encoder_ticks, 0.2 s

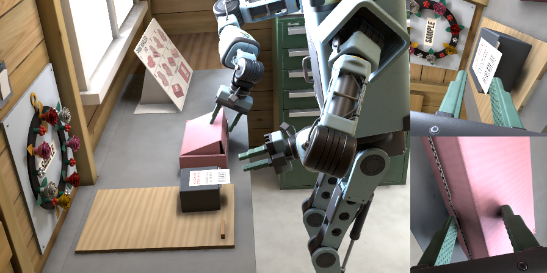R joints 89 12 -111 114 45 -83 23, 375 -11 108, 47 -1 -88, 88 -2 47, 56. L joints 51 62 -116 137 -55 -91 26, 304 261 127, 97 2 -25, -25 -8 -97, 30. Torso joints 512. Base. Camera 297 1536 920, 8 -87 -48, -100 -4 -8
3065,2189,784,3351,2557,1099,2310,56,2627,2756,727,3608,1427,1010,2341,30,512,0,0,2048

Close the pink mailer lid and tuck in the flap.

3059,2208,829,3309,2700,1144,2218,76,2619,2751,722,3582,1420,1012,2321,30,512,0,0,2048
